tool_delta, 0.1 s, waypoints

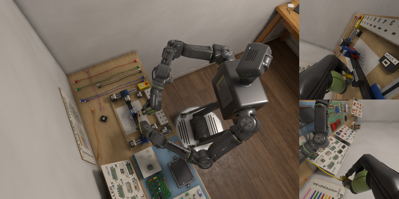R 5 983 339, -70 64 -32, 42 0 -91, 2, tips 17 33 125, 16 56 127, 7 44 67, -10 42 59, -22 41 54. L -16 1330 336, -39 92 -2, 38 14 -91, 0, tips 8 -43 121, 15 -61 127, 7 -45 63, -10 -43 56, -22 -41 51. Base. Camera 1424, 3 92 38, 100 -3 0

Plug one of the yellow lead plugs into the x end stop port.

R499500502501500500499t501509498i501491497m500500500r500500500l501500499 L502503509491503506501t508487496i505528489m500501500r500501500l501501501 B501500500
